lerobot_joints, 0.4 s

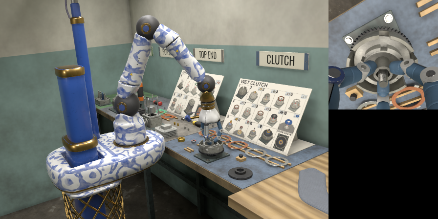R joints 49 16 10 129 0 33 -72, 340 -215 75, 6 1 -100, 84 54 6, 20, tips 0 -19 146, 16 9 145, -15 9 146. Torso joints 514. Base. Camera -453 -1221 580, 48 84 -27, 86 -51 -8
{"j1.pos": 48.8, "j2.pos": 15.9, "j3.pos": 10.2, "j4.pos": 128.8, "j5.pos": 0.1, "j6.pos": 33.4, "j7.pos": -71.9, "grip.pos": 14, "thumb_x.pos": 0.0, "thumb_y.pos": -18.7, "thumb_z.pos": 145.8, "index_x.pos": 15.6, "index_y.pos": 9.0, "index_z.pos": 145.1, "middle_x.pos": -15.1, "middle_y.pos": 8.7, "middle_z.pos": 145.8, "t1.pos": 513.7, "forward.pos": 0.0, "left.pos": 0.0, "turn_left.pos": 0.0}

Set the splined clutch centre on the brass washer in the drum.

{"j1.pos": 48.8, "j2.pos": 16.0, "j3.pos": 10.2, "j4.pos": 128.7, "j5.pos": 0.1, "j6.pos": 33.4, "j7.pos": -71.9, "grip.pos": 19, "thumb_x.pos": 0.0, "thumb_y.pos": -23.0, "thumb_z.pos": 146.2, "index_x.pos": 18.4, "index_y.pos": 10.8, "index_z.pos": 145.5, "middle_x.pos": -17.2, "middle_y.pos": 10.1, "middle_z.pos": 146.1, "t1.pos": 513.8, "forward.pos": 0.1, "left.pos": -0.2, "turn_left.pos": 0.0}
